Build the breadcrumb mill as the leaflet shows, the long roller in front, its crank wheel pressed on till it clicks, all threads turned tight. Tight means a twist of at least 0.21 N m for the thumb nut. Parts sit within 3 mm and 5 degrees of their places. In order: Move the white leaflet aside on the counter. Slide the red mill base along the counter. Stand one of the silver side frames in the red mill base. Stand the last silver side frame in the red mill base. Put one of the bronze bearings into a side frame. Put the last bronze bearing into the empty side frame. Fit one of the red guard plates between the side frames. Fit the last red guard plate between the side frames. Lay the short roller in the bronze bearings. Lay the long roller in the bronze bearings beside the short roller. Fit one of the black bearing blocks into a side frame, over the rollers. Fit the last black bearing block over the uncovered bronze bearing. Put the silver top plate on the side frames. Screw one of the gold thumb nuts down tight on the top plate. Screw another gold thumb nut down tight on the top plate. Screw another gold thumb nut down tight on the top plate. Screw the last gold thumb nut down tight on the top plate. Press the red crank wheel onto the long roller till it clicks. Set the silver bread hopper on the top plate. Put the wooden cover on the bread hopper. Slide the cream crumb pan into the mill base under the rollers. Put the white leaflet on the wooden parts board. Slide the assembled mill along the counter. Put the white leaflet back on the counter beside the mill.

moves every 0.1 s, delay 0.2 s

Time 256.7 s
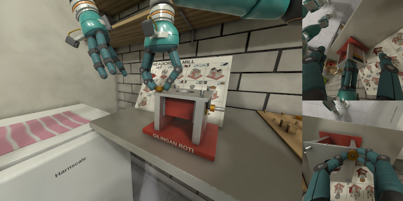C514 R505504323497600501410496543021t500480645i512517647m488518647e578462308 L476496326542591500500500600126t500575646i512426646m488426647e417455261 E480514

R501501500500510500500t500507498i500497498m500494497
R501500500500518500500t500512497i500494497m500490497
R501500500500534500500t500510497
R500500500500549500500t500508497
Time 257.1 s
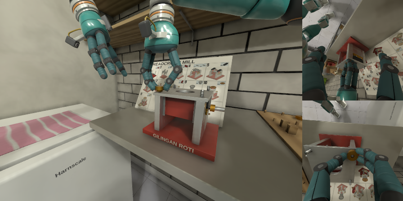C514 R505504323497600501415496553019t500480645i512515646m488517647e578462308 L476496326543591500500500600126t500575646i512426646m488426647e417455261 E480514

R500500500499556500500i500493498e501493499
R501500500499558500500
R501500500499559500500t500509497m500490497
R501500500500559500500t500511496i500492497m500490496
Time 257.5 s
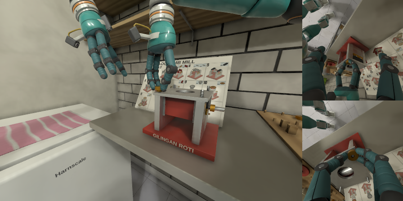C514 R505504323497600501471498596018t500481645i512515646m488516647e578459307 L476496326543591500500500600126t500575646i512426646m488426647e417455261 E480514

R501500500500558501500t500512496i500491497m500489496
R501500500500558501500
R501500500499558500500
R501500499499558500500e500493499
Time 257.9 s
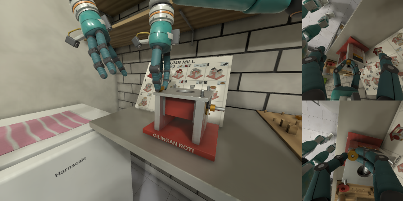C514 R505504324497600502553501585017t500481645i512514646m488516647e579458307 L476495326543591500500500600126t500575646i512426646m488426647e417455261 E480514

R501500499499558500500
R501500499499558500500
R501500499500558500500
R501500499500558500500
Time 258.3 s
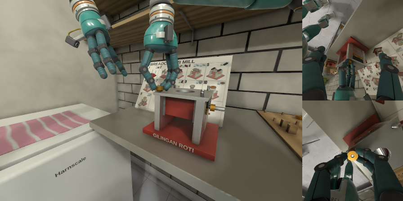C514 R505504324497600501599503515017t500480645i512514646m488515646e579455307 L476495326543591500500500600126t500575646i512426646m488426647e417455261 E480514

R500500499500558500500
R500500500499558501500e501492498
R500500500499558501500
R500500500499559500500
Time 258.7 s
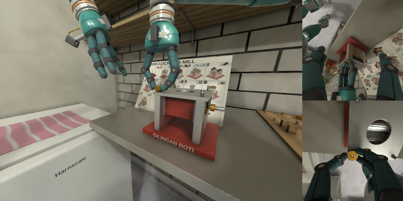C514 R505504324497600501569503428017t500480645i512514646m488515646e579453306 L476495326542591500500500600126t500575646i512426646m488426647e417454261 E480514

R500500500500559500500
R501500500500558500500
R501500500500558500500
R501500500499558500500
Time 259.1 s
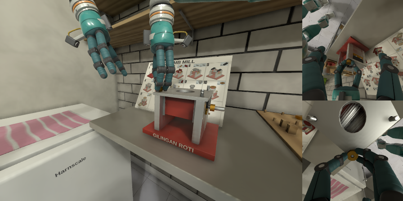C514 R505504323497600501490501400017t500480645i512514646m488515647e579451305 L476495326542591500500500600126t500575646i512426646m488426647e417455261 E480514

R501500500499558501500
R501500500500558501500e500491497
R501500500500558500500
R501500500499554500500
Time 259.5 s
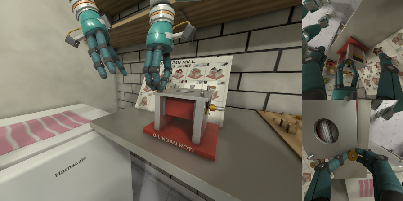C514 R505504323496600501425498434017t500481645i512514646m488515647e579448305 L476495326543591500500500600126t500575646i512426646m488426647e417455261 E480514

R501500500499535500500
hold
R501500500500502500500
hold
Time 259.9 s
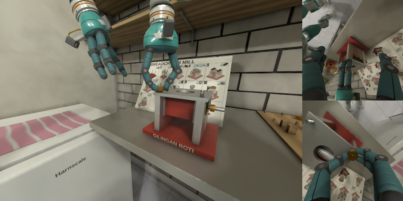C514 R505504323497600501400497491017t500481645i512514646m488516647e579447304 L476496326543591500500500600126t500575646i512426646m488426647e417455261 E480514

Rt500509496i500494498m500492497
R501500500500498500500t500503499i500498499m500497499
R501499500500495500500t500499500i500501500m500501500
R501498500500489500500t500498500i500502500m500502500
R500498500500481500500t500496500i500503500m500503500
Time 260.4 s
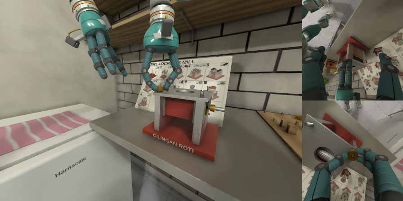C514 R505504323497600501401497488019t500480645i512516647m488517647e579447304 L476496326542591500500500600126t500575646i512426646m488426647e417455261 E480514

R500498500500465500500t500495500i500503500m500503500
R500499500501450500500t500495500i500507499m500506499
R500500500501443500500t500497500i500506500
R500500500501442499500t500499500m500503500e499504502
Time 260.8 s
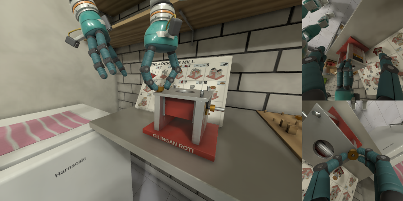C514 R505503324497600501413497451026t500476645i512519647m488521647e579449305 L476496326542591500500500600126t500575646i512426646m488426647e417455261 E480514

R499500500501441499500m500501500
R499500500500441500500
R500500500500441500500
R500500500501441500500
